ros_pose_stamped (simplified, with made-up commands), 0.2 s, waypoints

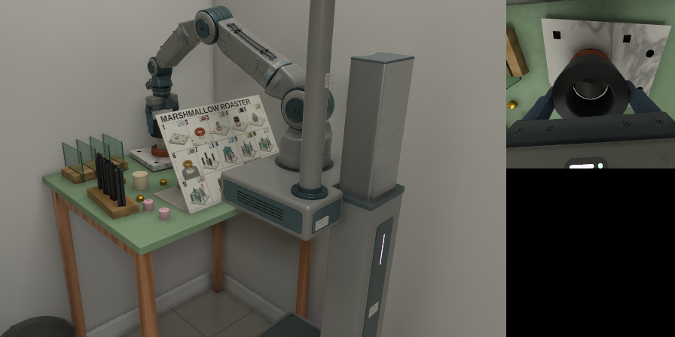R 703 26 127, 0 0 -100, 1 -100 0, 99. Base. Camera -675 960 617, 65 -67 -37, -71 -70 2
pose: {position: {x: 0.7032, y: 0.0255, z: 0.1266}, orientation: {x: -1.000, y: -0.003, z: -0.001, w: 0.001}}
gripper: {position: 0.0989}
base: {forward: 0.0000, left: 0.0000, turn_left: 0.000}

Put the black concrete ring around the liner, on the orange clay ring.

pose: {position: {x: 0.7032, y: 0.0256, z: 0.1213}, orientation: {x: -1.000, y: -0.003, z: -0.001, w: 0.001}}
gripper: {position: 0.0887}
